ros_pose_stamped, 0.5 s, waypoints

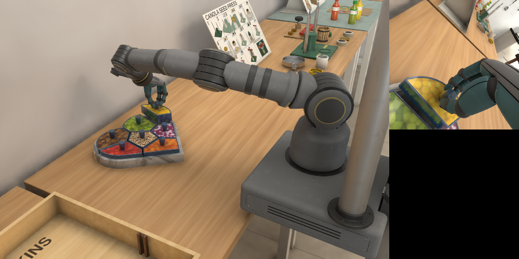R 599 -60 892, -1 -2 -100, -21 -98 2, 11, tips 14 27 104, 20 51 105, 6 51 105. Base. Camera -122 829 1467, 47 -72 -51, -85 -53 -2
pose: {position: {x: 0.5989, y: -0.0595, z: 0.8921}, orientation: {x: 0.995, y: -0.103, z: -0.002, w: 0.008}}
gripper: {position: 0.0109}
thumb: {thumb_x: 0.0136, thumb_y: 0.0272, thumb_z: 0.1041}
index: {index_x: 0.0201, index_y: 0.0508, index_z: 0.1051}
middle: {middle_x: 0.0057, middle_y: 0.0505, middle_z: 0.1049}
base: {forward: 0.0000, left: 0.0000, turn_left: 0.000}

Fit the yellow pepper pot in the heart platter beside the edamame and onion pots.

pose: {position: {x: 0.5982, y: -0.0579, z: 0.8792}, orientation: {x: 0.995, y: -0.104, z: -0.008, w: 0.004}}
gripper: {position: 0.0000}
thumb: {thumb_x: 0.0149, thumb_y: 0.0372, thumb_z: 0.1010}
index: {index_x: 0.0190, index_y: 0.0449, index_z: 0.1032}
middle: {middle_x: 0.0054, middle_y: 0.0458, middle_z: 0.1030}
base: {forward: -0.0001, left: 0.0000, turn_left: 0.000}
